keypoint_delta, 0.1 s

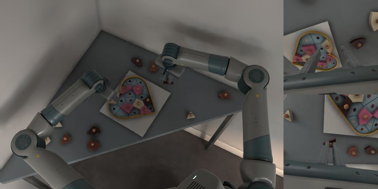R 160 1292 719, 6 99 8, -82 0 57, 13. L -117 1307 642, 21 95 24, -76 1 65, 74. Base. Camera 1374, 2 90 44, 100 -2 0

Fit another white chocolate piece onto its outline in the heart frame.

R436500506490500519488500492 L453496524455506472487507523 B500500500
